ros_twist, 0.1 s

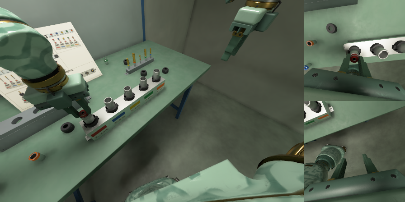R 433 -388 251, 0 0 -100, 36 -93 0, 49. L 436 133 143, 0 0 -100, 11 -99 0, 25. Base. Camera 194 -25 420, 59 -20 -78, -32 -95 0

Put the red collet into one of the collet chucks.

right_twist: {linear: {x: 0.000, y: 0.000, z: 0.000}, angular: {x: 0.00, y: 0.00, z: 0.00}}
right_gripper: {position: 0.049}
left_twist: {linear: {x: 0.000, y: 0.000, z: 0.000}, angular: {x: 0.00, y: 0.00, z: 0.00}}
left_gripper: {position: 0.042}
cmd_vel: {linear: {x: 0.000, y: 0.000}, angular: {z: 0.00}}
